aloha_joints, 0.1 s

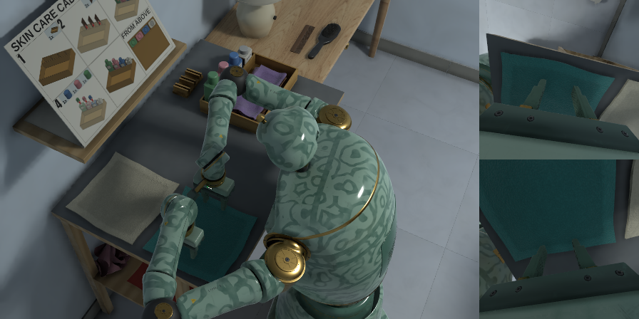R joints 121 10 -92 115 -113 104 -11, 409 20 50, 0 0 -100, 99 -13 0, 50. L joints 126 54 -98 134 132 -105 15, 430 199 53, 1 -1 -100, 99 -13 1, 50. Torso joints 124. Base. Camera 29 875 1481, 20 -57 -79, -94 -34 1
[2.207, 0.944, -1.713, 2.342, 2.309, -1.826, 0.258, 0.46, 2.112, 0.171, -1.599, 2.002, -1.971, 1.811, -0.187, 0.45, 0.124, 0.000, 0.000, 0.000]

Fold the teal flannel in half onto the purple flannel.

[2.154, 0.939, -1.726, 2.340, 2.241, -1.805, 0.249, 0.46, 2.081, 0.169, -1.628, 2.007, -2.000, 1.784, -0.169, 0.45, 0.124, 0.000, 0.000, 0.000]
